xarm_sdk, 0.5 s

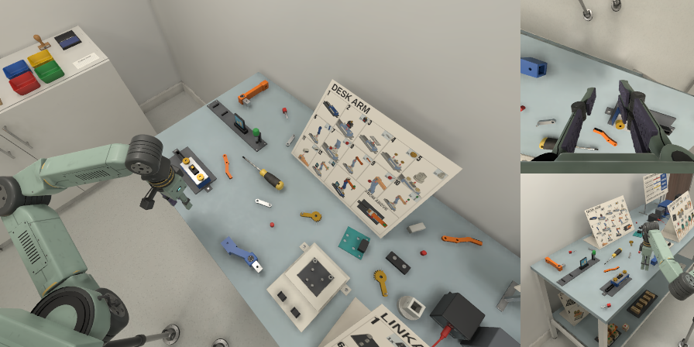R 569 -44 111, -1 0 -100, 23 97 0, 38. Base. Camera 349 -394 795, 47 18 -86, 27 -96 -5
arm.set_servo_cartesian([568.5, -44.1, 110.9, -179.8, -0.3, 166.5])
arm.set_gripper_position(266)
base.move(0.0, 0.0, 0.0)

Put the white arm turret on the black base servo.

arm.set_servo_cartesian([554.5, -138.5, 111.1, -175.3, -6.9, 175.9])
arm.set_gripper_position(386)
base.move(-0.2, -0.1, 0.0)
